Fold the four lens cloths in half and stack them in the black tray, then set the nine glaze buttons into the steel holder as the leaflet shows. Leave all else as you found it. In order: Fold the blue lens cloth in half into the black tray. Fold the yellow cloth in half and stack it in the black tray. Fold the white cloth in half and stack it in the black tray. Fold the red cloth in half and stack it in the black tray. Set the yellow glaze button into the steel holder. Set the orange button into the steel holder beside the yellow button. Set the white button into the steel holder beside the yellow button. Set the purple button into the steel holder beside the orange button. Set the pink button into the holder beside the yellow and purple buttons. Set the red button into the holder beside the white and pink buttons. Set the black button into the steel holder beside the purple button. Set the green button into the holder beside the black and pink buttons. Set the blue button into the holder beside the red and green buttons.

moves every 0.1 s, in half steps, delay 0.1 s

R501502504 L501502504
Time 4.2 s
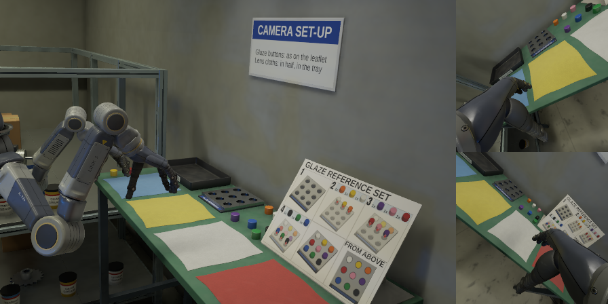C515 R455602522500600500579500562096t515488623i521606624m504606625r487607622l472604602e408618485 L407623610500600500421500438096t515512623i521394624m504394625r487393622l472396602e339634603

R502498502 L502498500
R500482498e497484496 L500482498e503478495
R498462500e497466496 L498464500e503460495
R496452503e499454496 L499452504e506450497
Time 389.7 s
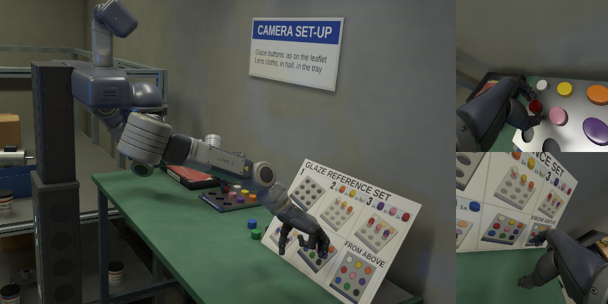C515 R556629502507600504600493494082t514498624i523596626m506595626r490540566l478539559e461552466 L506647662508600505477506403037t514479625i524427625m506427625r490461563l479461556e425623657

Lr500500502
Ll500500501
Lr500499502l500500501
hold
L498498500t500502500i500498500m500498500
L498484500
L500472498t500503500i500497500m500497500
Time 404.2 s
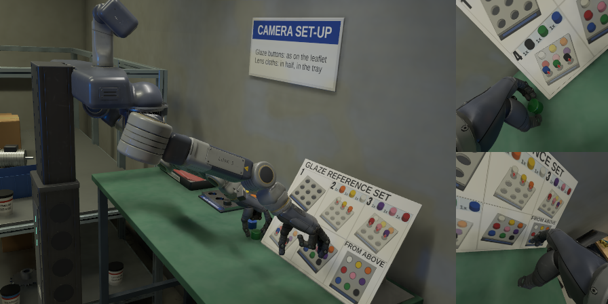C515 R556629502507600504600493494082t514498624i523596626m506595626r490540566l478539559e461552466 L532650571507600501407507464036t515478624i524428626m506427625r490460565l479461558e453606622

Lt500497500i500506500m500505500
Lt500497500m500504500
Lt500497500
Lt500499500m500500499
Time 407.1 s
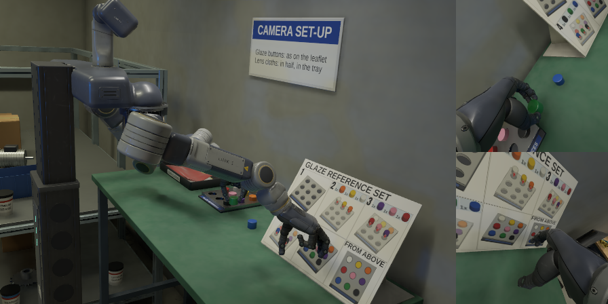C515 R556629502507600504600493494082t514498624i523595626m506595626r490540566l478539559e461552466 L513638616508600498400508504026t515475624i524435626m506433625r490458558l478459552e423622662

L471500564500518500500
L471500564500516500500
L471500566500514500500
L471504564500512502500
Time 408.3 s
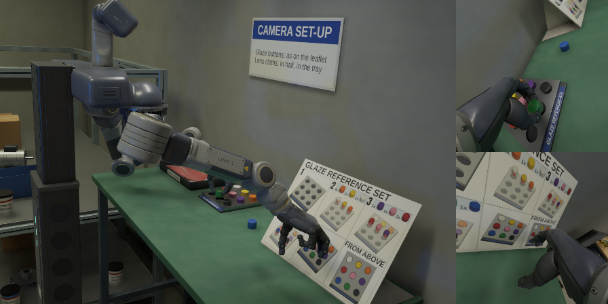C515 R556629502507600504600493494082t514498624i523595626m506595626r490540566l478539559e461552466 L501643643507600496403508523026t515475624i524434626m506433625r490458558l478459552e403627665

L498502498
L498506498
L498506498
L498506500
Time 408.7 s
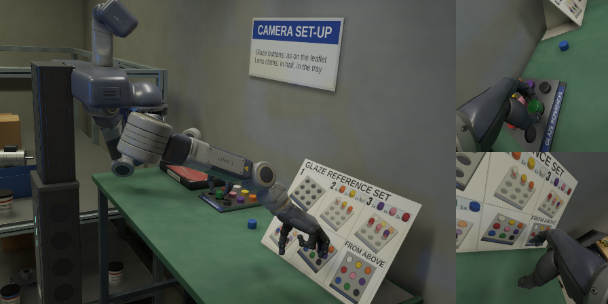C515 R556629502507600504600493494082t514498624i523595626m506595626r490540566l478539559e461552466 L501645643507600496403508523026t515475624i524435626m506433625r490458558l478459552e403627665

L498506500
L498506500
L498506500
L496508501
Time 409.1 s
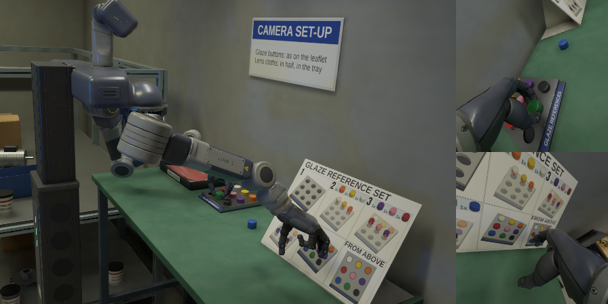C515 R556629502507600504600493494082t514498624i523595626m506595626r490540566l478539559e461552466 L501646643507600496403508523026t515475624i524434626m506433625r490458558l478459552e403628664

hold
hold
hold
Lt501497500i499502500m500501500
Lt499500500i500501500m500501500
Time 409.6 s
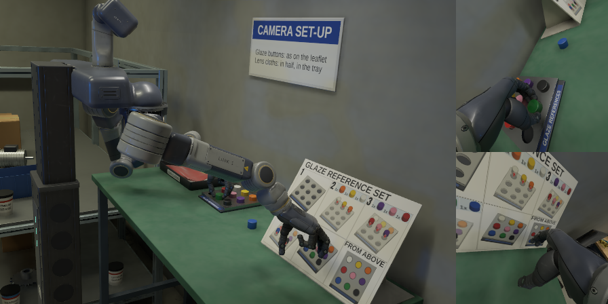C515 R556629502507600504600493494082t514498624i523595626m506595626r490540566l478539559e461552466 L501647643507600496403508523026t515475624i524434626m506433625r490458558l478459552e402628663

Lt500501500i500499500m500498500
Lt500502500i500497500m500497500
Lt500504500i500496500m500496500
Lt500504500i500493500m500495500r500500502l500500502
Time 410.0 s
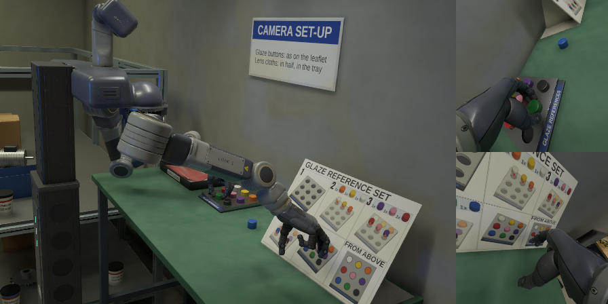C515 R556629502507600504600493494082t514498624i523595626m506595626r490540566l478539559e461552466 L501647643507600496403508523030t515477624i524432626m506431625r490458558l478459552e402628663

Lr500501504l500500503
Lt500501500i500497500l501502505
Lr500500504
L498500500r500499503l500500502
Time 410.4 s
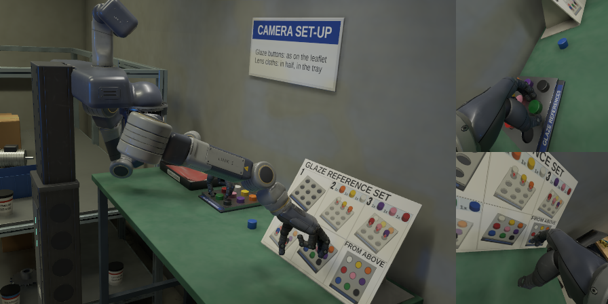C515 R556629502507600504600493494082t514498624i523596626m506595626r490540566l478539559e461552466 L501647643507600496403508523039t515480624i524426626m506427625r490459562l479460556e402628663

Lr500500502l500500502
Lr500500502
hold
Lr500501501l500501501
Lr500501501
L498492500t500501500i500499499m500499500e504494511
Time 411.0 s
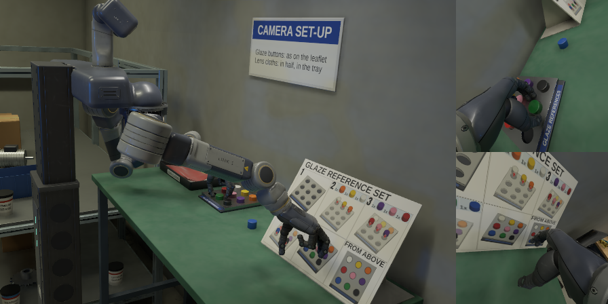C515 R556629502507600504600493494082t514498624i523595626m506595626r490540566l478539559e461552466 L501647643507600496403508523039t515480624i524426626m506427625r490460566l478461559e402628663

L498480500
L503470493t500502500i500498500m500497500
L512466475m500498500
L521474458
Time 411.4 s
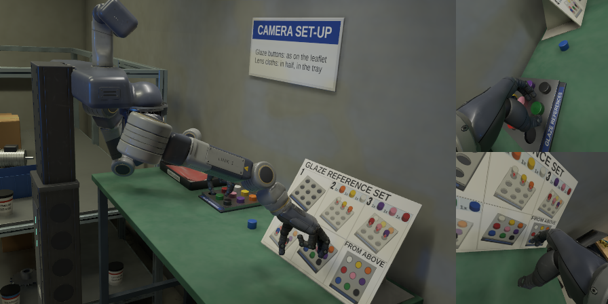C515 R556629503507600504600493494082t514498624i523595626m506595626r490540566l478539559e461552466 L502643642507600496403508523042t515481624i524425625m506425625r490460566l478461560e406626667

L528486444500496500500
L533494437500490498500
L535496435500490498500
L533500435500490498500
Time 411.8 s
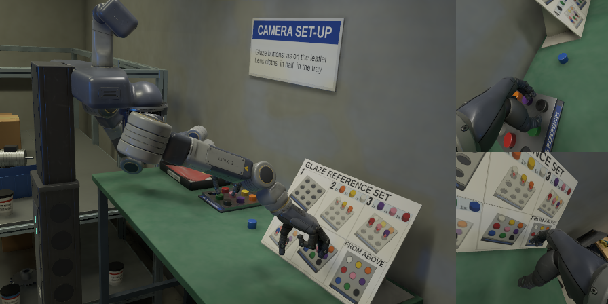C515 R556629502507600504600493494082t514498624i523596626m506595626r490540566l478539559e461552466 L509640629507600496402508518043t515482624i524424626m506424625r490460566l478461560e417623665

L533500435500490498500e552484484
L533500435500492498500e556480484
L533500435500492500500
L533500435498492500500
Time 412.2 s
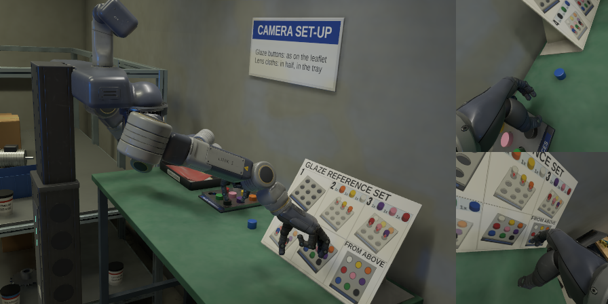C515 R556629502507600504600493494082t514498624i523595626m506595626r490540566l478539559e461552466 L517640615508600497401508512043t515482624i524424626m506424625r490460566l478461560e429619661

L535500435498494498500
L535504435500494498500
L533508435
L528518444500498498500
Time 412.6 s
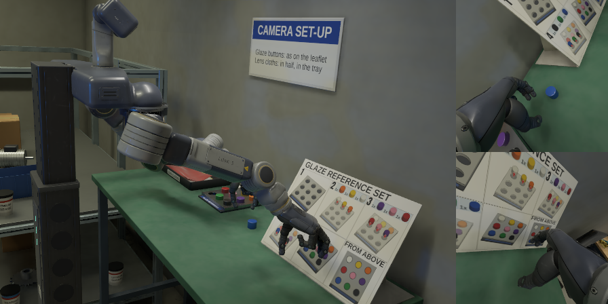C515 R556629502507600504600493494082t514498624i523596626m506595626r490540566l478539559e461552466 L525641600507600497401508507043t515482624i524424626m506424625r490460566l478461560e440615652

L523530457
L513536473
L504532489
L498522498
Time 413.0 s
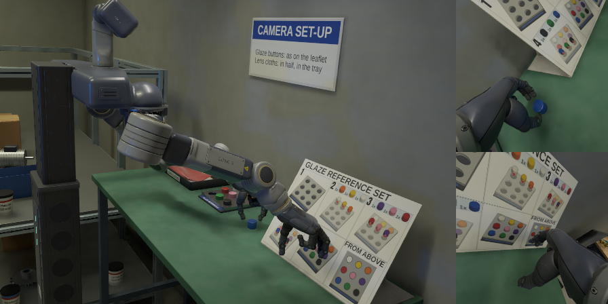C515 R556629502507600504600493494082t514498624i523595626m506595626r490540566l478539559e461552466 L530648592508600497401508506043t515482624i524424626m506424625r490460566l478461560e442615647

Le501498504
hold
hold
hold
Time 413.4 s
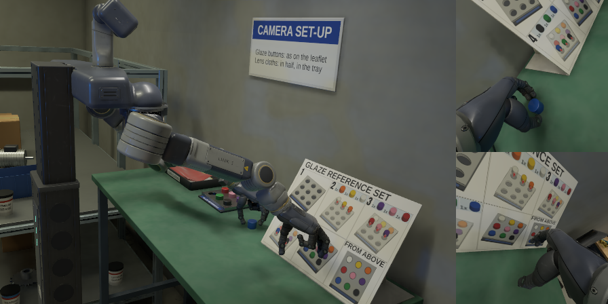C515 R556629502507600504600493494082t514498624i523596626m506595626r490540566l478539559e461552466 L530650591508600497401508506043t515482624i524424626m506424625r490460566l478461560e442615648

Lt500495500i500506500m500508500
Lm500510500
Lt500495500i500506500m500505500
Lt500496500i500505500m500504500
Lt500496500m500502500
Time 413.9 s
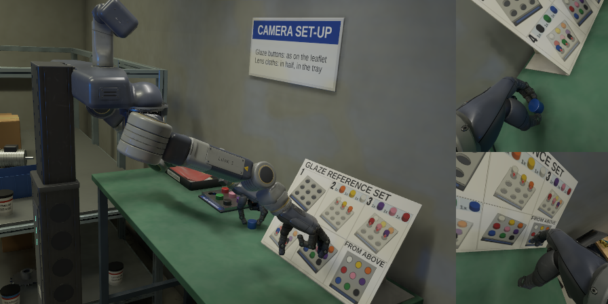C515 R556629502507600504600493494082t514498624i523595626m506595626r490540566l478539559e461552466 L530650591508600497401508506031t515477624i524431626m506432625r490460566l478461560e442615648

Lt500496500
Li499502499m500501499r500500499l501500499
Lt501495499i499504499m500503499r500500497l501500497
hold
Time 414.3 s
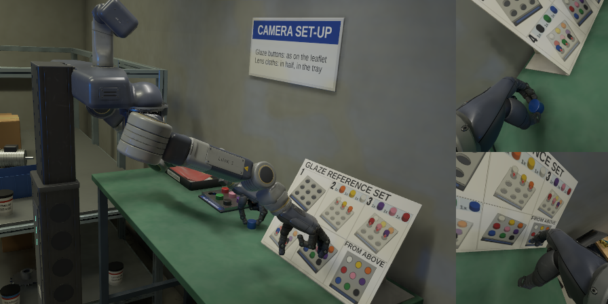C515 R556629502507600504600493494082t514498624i523595626m506595626r490540566l478539559e461552466 L530650591508600497401508506027t515475625i524433625m506433625r490460565l479461559e442615648

Lt501493498i500505499m500504499r500500497l501500497
Lr500500497l501500497
Lr500500497
Lr500500497l500499498
L496492501
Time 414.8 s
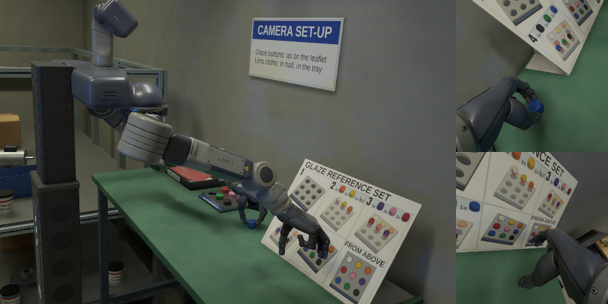C515 R556629502507600504600493494082t514498624i523595626m506595626r490540566l478539559e461552466 L530650592508600497401508506026t515474624i524434625m506434625r490460560l480461555e442615648

L496480503
L494468511t500493499r500499499l500499499
L490456522500498500500
L482456536
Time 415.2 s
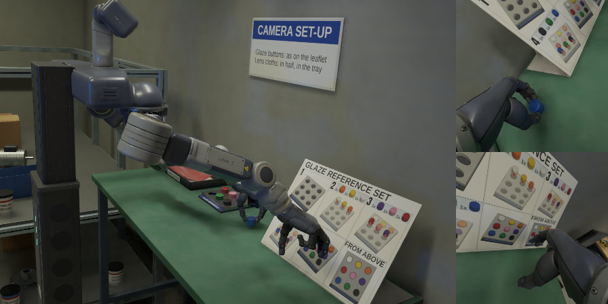C515 R556629502507600504600493494082t514498624i523595626m506595626r490540566l478539559e461552466 L529645593508600497401508506026t515475624i524434625m506434625r491460559l479460553e442614650

L474468545500502500500r499499499l500499499
L465482555500506500500
L462486562500506500500
L461490564500504502500e458514536
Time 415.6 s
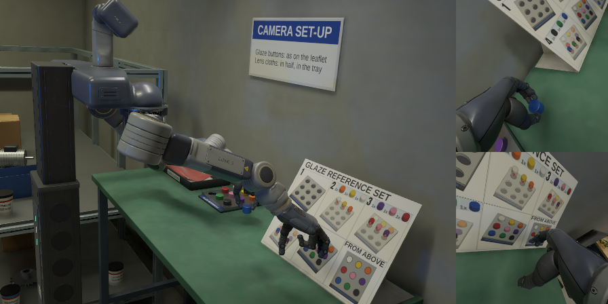C515 R556629502507600504600493494082t514498624i523596626m506595626r490540566l478539559e461552466 L524639604508600496401509508026t515475624i524434625m506434625r490459558l478459552e435617657

L461494564500504502500e455512535
L461496564500506500500e450516529
L460498562500506500500e450516525
L462498562500506500500
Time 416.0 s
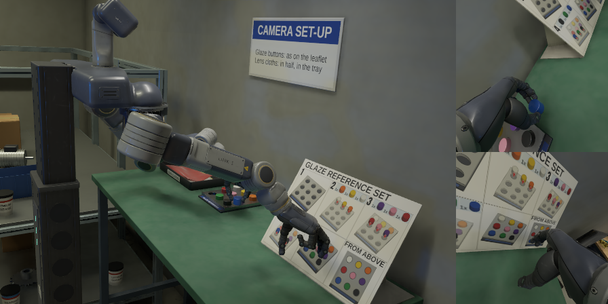C515 R556629502507600504600493494082t514498624i523596626m506595626r490540566l478539559e461552466 L516638618508600496401509512026t515475624i524434625m506434625r490459558l478459552e424621663

L462498562500508500500
L462498562500508502500
L462498562500506502500
L462498562500506500500
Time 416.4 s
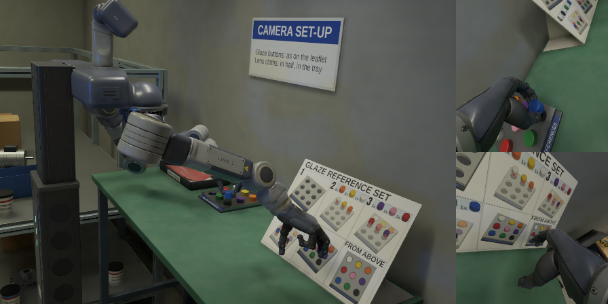C515 R556629502507600504600493494082t514498624i523595626m506595626r490540566l478539559e461552466 L508638631508600496402508517026t515475624i524434625m506434625r490459558l478459552e413624666

L460498562500506500500
L461500564500506500500
L461504564e459504507
L464508559500504502500e462504505
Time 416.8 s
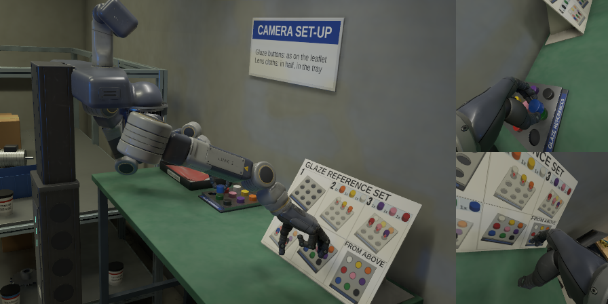C515 R556629502507600504600493494082t514498624i523595626m506595626r490540566l478539559e461552466 L500638645508600495403509521026t515475624i524434625m506434625r490459558l478459552e403626667

L468514550e469506497
L477518539
L484522525t502492498r500499499
L490518514
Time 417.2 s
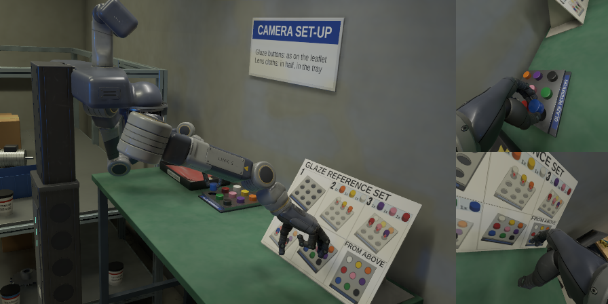C515 R556629503507600504600493494082t514498624i523596626m506595626r490540566l478539559e461552466 L494641655507600495403508522026t515475624i524434625m506434625r490459558l478459552e397628665

hold
hold
hold
L498502502
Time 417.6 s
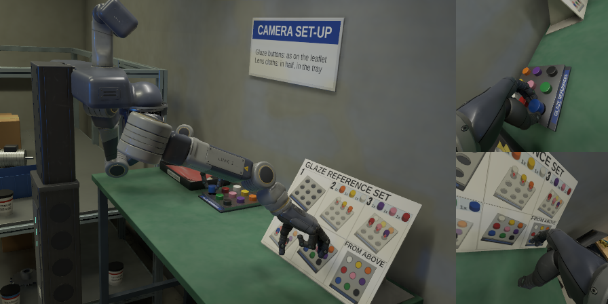C515 R556629502507600504600493494082t514498624i523595626m506595626r490540566l478539559e461552466 L494643656507600495403508522025t515474624i524434625m506434625r490458557l478459552e396628665

L498506502
L498508502
L498506500
L498506500
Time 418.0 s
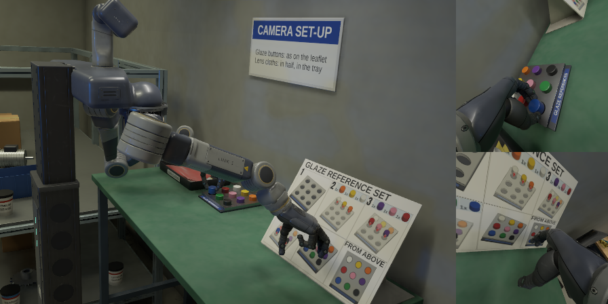C515 R556629502507600504600493494082t514498624i523595626m506595626r490540566l478539559e461552466 L494645656507600496403508522025t515474624i524434625m506434625r490458557l478459552e396629664

L498506500
L498508500
L498508500t500493498
hold
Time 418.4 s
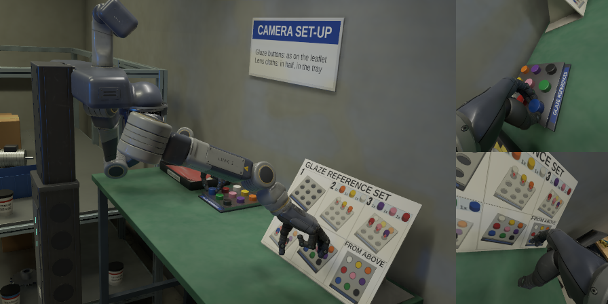C515 R556629502507600504600493494082t514498624i523596626m506595626r490540566l478539559e461552466 L494647656507600496403508522025t515474624i524434625m506434625r490458557l478459552e395629663

hold
hold
Lt500496500i499502500m500501500
Lt501500500i500500501m500501500
L496500501t500501500i500499500m500498500
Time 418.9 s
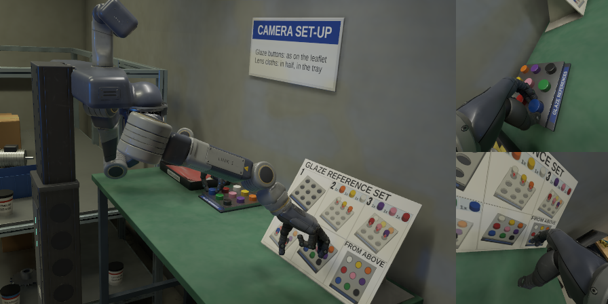C515 R556629502507600504600493494082t514498624i523595626m506595626r490540566l478539559e461552466 L494647656507600496403508522026t515475624i524433626m506434625r490458557l478459552e395629663

Lt500503500i500497500m500497500
Lt500504500i500496499m500496500
L498498500i500494500m500494500r500500502l500500502
Li500496500l500502504
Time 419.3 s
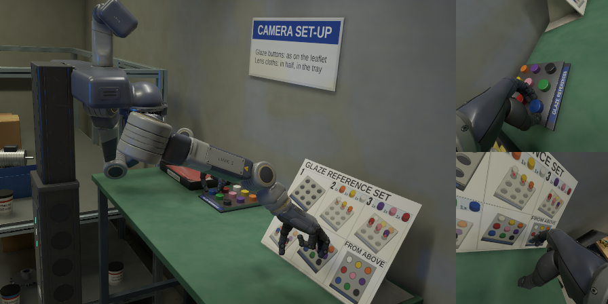C515 R556629502507600504600493494082t514498624i523596626m506595626r490540566l478539559e461552466 L494647656507600496403508522033t515478624i524430625m507430625r490458557l478459552e395629663

Lr500502506l500501503
Lr500500504l501502505
Lr500499504
Lr500500502
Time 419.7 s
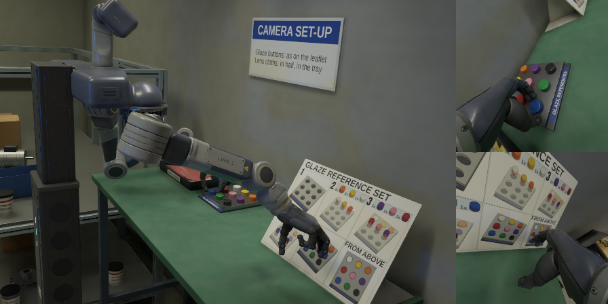C515 R556629502507600504600493494082t514498624i523596626m506595626r490540566l478539559e461552466 L494647656507600496403508522038t515480624i524427626m507427625r490459563l479461557e395629663

Lr500500502l500500501
Lr500501501l500500501
Lr500501501
Lr500501501
Rt501498500i500502500m500502500 L498494500
L498484500
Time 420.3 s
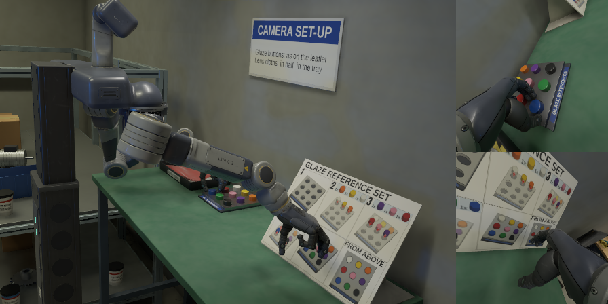C515 R556629502507600504600493494083t515497624i523596626m506596626r490540566l478539559e461552466 L494647656507600496403508522038t515480624i524427626m507427625r490460566l479461560e395629663

Rt500497500i500503500m500503500 L496470499t500505500i499495500m500495500
L493454497
Rt500498500i500502500m500503500 L486442492t500507500i500493500m500493500
L477440486t500510500i500490500m500490500
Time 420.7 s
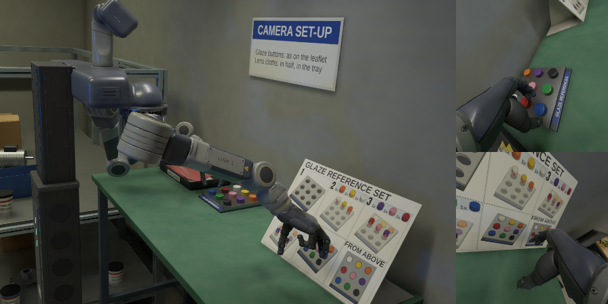C515 R556629502507600504600493494090t515494624i523600626m506599626r490540566l478539559e461552466 L493637655507600496403508522049t515485624i523421626m507421625r490460566l479461560e398627667

Rt500498500i500502500m500503500 L467442477t500507500i500494500m500494500e503488518
Rt500498500 L462448472t500512500i500489500m500489500
Rt500497500i500502500m500503500 L459456467t500505500i500495500m500495500
L455460463t500511500i500489500m500489500
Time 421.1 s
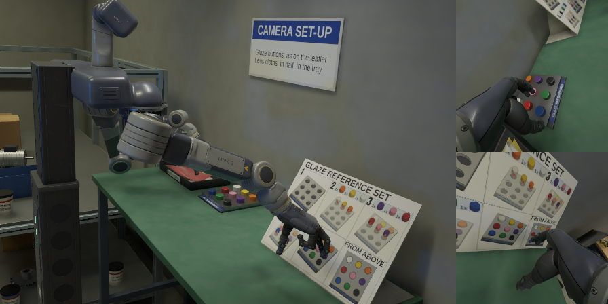C515 R556629502507600504600493494095t515491624i523602626m507602626r490540566l478539559e461552466 L486626649507600496403508522072t515497624i524410626m507410625r490460566l479461560e398626669

Rt500498499i500503499m500503499 L452466460t500505500i500495500m500495500
Rm500502500 L450472460t500512499i500489499m500488500
Rt500497500i500504499m500503500 L457480465t500506500i500494500m500494500
Ri500503499 L469488475t500508499i500492499m500491500
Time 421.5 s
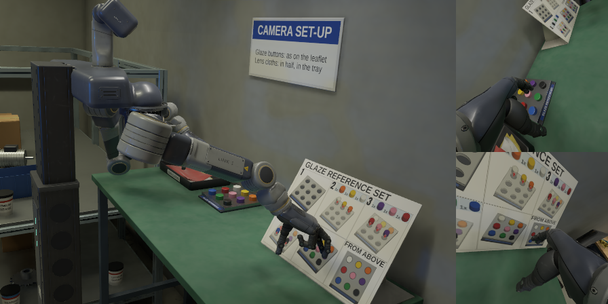C515 R556629502507600504600493494096t515489623i523604625m507606625r490540566l478539559e461552466 L476620641507600496403508522095t515508624i524398625m507399626r490460566l479461560e397627667

Rt500499500 L481494485t500504499
hold
L496500499
hold
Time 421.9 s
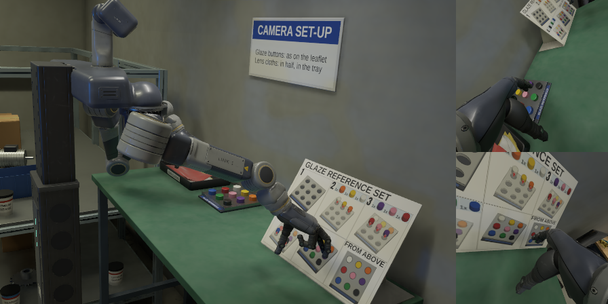C515 R556629502507600504600493494096t515488623i524606624m507607625r490540566l478539559e461552466 L474619639507600496403508522096t515512623i524395624m507394626r490460566l479461560e397627666

hold
hold
hold
L498500500
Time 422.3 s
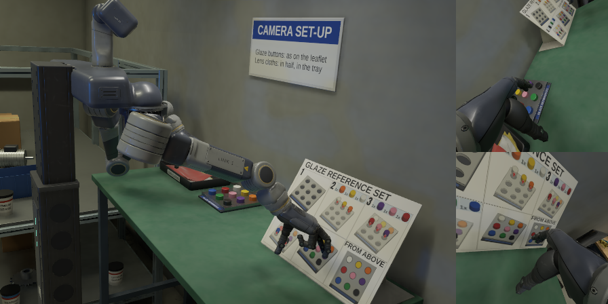C515 R556629502507600504600493494096t515488623i524606624m507607625r490540566l478539559e461552466 L474619638507600496403508522096t515512623i524395624m507394626r490460566l479461560e397627666

hold
hold
hold
hold
